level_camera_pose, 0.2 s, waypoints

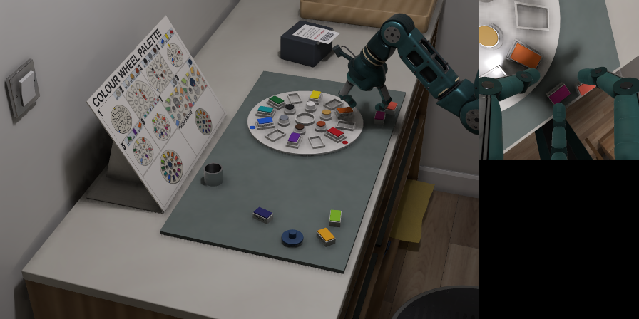R 291 1050 1709, 10 91 40, 96 -20 21, 55, tips 0 -36 152, 31 18 152, -32 18 153. Base. Camera 1121, -1 58 81, 100 3 0
R573762677510591540596480521055t500500500i500500500m500500500 B500500500

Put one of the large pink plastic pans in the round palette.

R578763676510591540596480521055t500499500
